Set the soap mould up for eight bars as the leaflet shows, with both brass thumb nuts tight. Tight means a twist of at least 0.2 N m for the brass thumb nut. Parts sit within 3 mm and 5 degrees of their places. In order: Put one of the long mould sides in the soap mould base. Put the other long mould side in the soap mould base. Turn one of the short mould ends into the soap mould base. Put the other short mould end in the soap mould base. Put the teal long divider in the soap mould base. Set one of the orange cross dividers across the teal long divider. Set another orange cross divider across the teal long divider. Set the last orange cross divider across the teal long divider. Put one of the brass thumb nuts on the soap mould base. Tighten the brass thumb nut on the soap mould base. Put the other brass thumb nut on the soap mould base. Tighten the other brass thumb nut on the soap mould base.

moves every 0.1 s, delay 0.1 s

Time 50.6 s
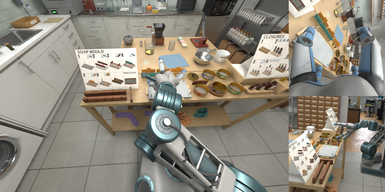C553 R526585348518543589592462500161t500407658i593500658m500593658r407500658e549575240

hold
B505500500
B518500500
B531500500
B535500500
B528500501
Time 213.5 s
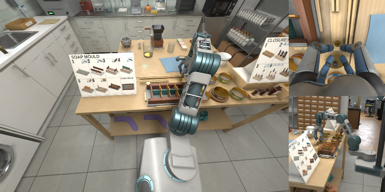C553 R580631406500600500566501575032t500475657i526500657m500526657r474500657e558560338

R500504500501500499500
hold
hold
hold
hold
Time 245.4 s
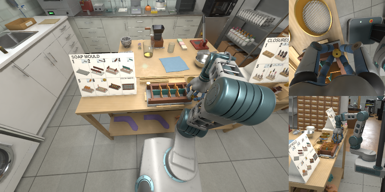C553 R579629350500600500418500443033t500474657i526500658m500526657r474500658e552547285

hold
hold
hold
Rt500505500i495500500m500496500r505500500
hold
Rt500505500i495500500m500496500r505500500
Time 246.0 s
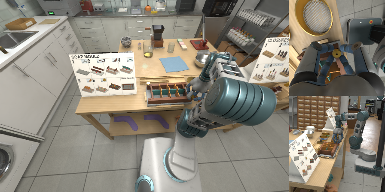C553 R579629350500600500418500443029t500476657i524500658m500524657r476500658e552547285

Ri494500500m500496500r505500500
Rt500499500i499500500m500496501r501500500
Rm500495500
R500500500t500509496i487500494m500489495r513500494
Rt500518491i474500485m500477486r526500486
Rt500521489i469500481m500472482r530500482
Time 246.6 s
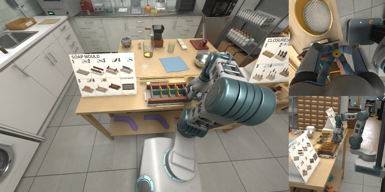C553 R579629350500600500418500443021t500479657i520500658m500519657r480500658e552547285

hold
R500499500500507500500i471500482
R500499500500520500500
R500499500500535500500
R500499500500548500500t500519490i470500481m500472482r530500481
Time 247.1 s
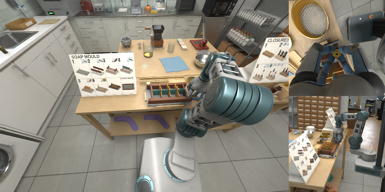C553 R579629350499600500405500468020t500480657i519500657m500519657r480500657e550547286

R500499500499554500500t500521488i467500478m500469479r533500478
R500499500499556500500
R500499500500557500500
R500499500500557500500
R500499500499556500500e486499509
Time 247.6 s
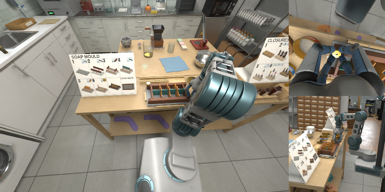C553 R579629350499600501424499564020t500480656i519500657m500519657r481500657e544547289

R500499499499556500500
R500499499500556500500
R500499499500556500500
R500499499499557500500
R500499499499557500500
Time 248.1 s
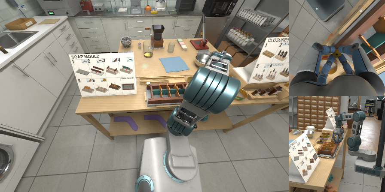C553 R579629350500600500516500599020t500480656i519500657m500519657r481500657e539546293

R500499499500556500500
R500499499500556500500
R500499499500557500500
R499499499500557500500i467501479r532501479
R499499499500556500500i467501479r532501479
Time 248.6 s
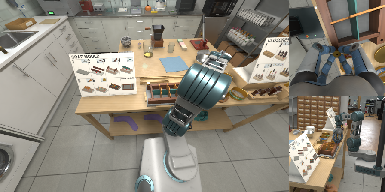C553 R579629350500600500593500536020t500480656i519500657m500519657r481500657e535546295

R499499500500556500500i467501479r533501479
R499499500500556501500i467501478r533501479
R500499500500556501500t500521489i467502479r533502479
R499499500500556500500i467502479r533502479
R499498500500557500500i467502479m500470480r533502479
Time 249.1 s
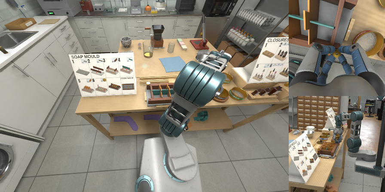C553 R579629350500600500579500438020t500480656i519500657m500519657r481500657e533546297

R500498500500557500500i467502478r533502479
R500499500500556500500i467502478r533502479
R500499500500551500500i467502478r533502478
R500498500500543500500i467502478r533502478
R500498500500529500500i467502478r533502478
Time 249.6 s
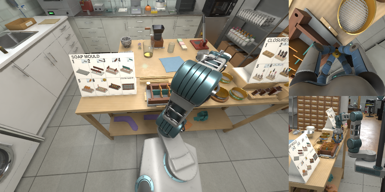C553 R579629350499600500495500400020t500480657i519500657m500519657r481500657e532546299

R500498500500513500500i467502478r533502478
Ri467502478r533502478
Ri467502478r533502478
Ri467502478r533502478
Ri467502478r533502478
Ri467502478r533502478
R500497500i467502478r533502478
Ri467503478r533503478
Ri467503478r533503478
Ri467503478r533503478
Ri467503478r533503478
Rt500516492i474502485m500476486r526502485
Rt500506498i491501496m500492496r509501496
R500497500t500499500i501500500m500501500r499500500
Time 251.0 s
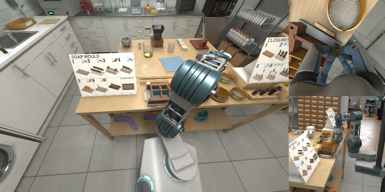C553 R579629350499600500484500401021t500480657i520500657m500519657r480500657e532546299

Rt500497500i503500500m500503500r497500500
Rt500496499i504500499m500504499r496500499
Ri503500499
Rt500499500i503500500m500503500r497500500
Rt500499500
